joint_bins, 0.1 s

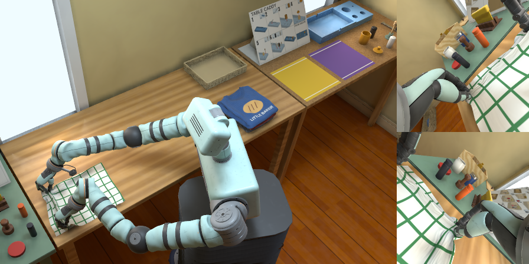R joints 64 29 -20 58 64 -73 14, 717 -191 35, 6 2 -100, 91 40 6, 0, tips 12 31 105, 17 42 105, 3 41 106. L joints 80 8 -54 58 53 -106 113, 644 -25 34, 5 2 -100, -93 -37 -6, 0, tips 14 -36 105, 17 -47 105, 4 -42 107. Torso joints 189. Base. Camera 387 889 1491, -17 -66 -73, -98 19 6

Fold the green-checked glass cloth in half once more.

126 130 129 135 128 126 131 1 128 128 128 128 128 128 128 128 128 128 129 128 132 128 124 132 0 128 128 128 128 128 128 128 128 128 128 128 128 128
